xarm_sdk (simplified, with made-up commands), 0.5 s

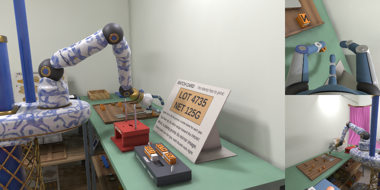R 631 64 80, 84 16 -52, 42 -80 43, 44, tips 0 -30 146, 26 15 146, -25 15 146. Base. Camera 102 -1217 422, 31 93 -18, 95 -32 -3
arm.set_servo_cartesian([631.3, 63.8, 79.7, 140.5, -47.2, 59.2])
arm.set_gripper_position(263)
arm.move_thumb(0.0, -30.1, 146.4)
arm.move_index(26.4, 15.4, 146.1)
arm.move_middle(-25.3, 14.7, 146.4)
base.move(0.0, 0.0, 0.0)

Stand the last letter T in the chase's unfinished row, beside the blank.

arm.set_servo_cartesian([640.2, 64.9, 81.7, 166.5, -22.9, 42.7])
arm.set_gripper_position(190)
arm.move_thumb(0.0, -24.9, 146.4)
arm.move_index(21.9, 12.9, 146.1)
arm.move_middle(-21.5, 12.8, 146.3)
base.move(0.0, -0.1, 0.0)
